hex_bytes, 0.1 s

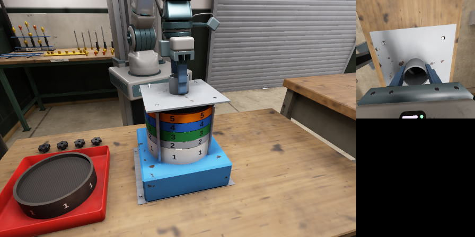R 3 176 487, 3 100 -5, 25 -6 -97, 54. Base. Camera 461, 0 50 87, 100 -1 0

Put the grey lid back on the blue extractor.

8017F88067E38108009A0800800800
